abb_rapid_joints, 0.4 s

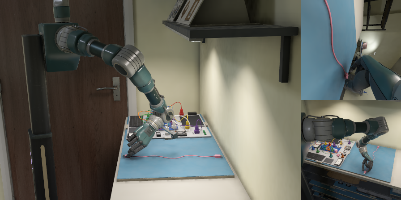R joints 69 64 -122 88 91 -96 127, 223 -406 33, -66 35 -66, -46 -89 0, 13, tips 15 27 125, 15 67 125, 7 44 74, -9 40 66, -21 39 60. Torso joints 856. Camera -222 -1780 593, 36 91 -23, 93 -37 -3
MoveAbsJ [68.8,63.7,-122.0,87.6,90.6,-96.1,127.3], vmax, fine, tool0;
g_MoveTo 13.4;
Set_thumb [14.9,27.0,124.7];
Set_index [15.2,66.9,125.2];
Set_middle [6.6,43.7,74.2];
Set_ring [-9.5,40.2,65.6];
Set_little [-21.3,39.1,59.6];
Set_torso [856.2];

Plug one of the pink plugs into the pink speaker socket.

MoveAbsJ [67.4,62.4,-121.9,85.8,90.7,-95.1,127.1], vmax, fine, tool0;
g_MoveTo 12.3;
Set_thumb [15.2,29.1,124.7];
Set_index [15.1,65.7,125.2];
Set_middle [5.7,43.0,73.7];
Set_ring [-9.5,40.3,65.0];
Set_little [-20.9,39.0,59.1];
